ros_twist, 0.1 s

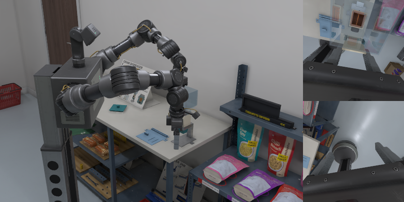R 550 -314 1105, 0 0 -100, 0 -100 0, 110. L 558 112 1139, -1 1 -100, 71 -70 -1, 55. Base. Camera 516 -1604 1854, -5 92 -40, 100 6 0

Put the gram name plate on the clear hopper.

right_twist: {linear: {x: 0.000, y: 0.000, z: 0.000}, angular: {x: 0.00, y: 0.00, z: 0.00}}
right_gripper: {position: 0.110}
left_twist: {linear: {x: 0.010, y: 0.006, z: -0.024}, angular: {x: 0.06, y: 0.07, z: 0.00}}
left_gripper: {position: 0.045}
cmd_vel: {linear: {x: 0.000, y: 0.000}, angular: {z: 0.00}}
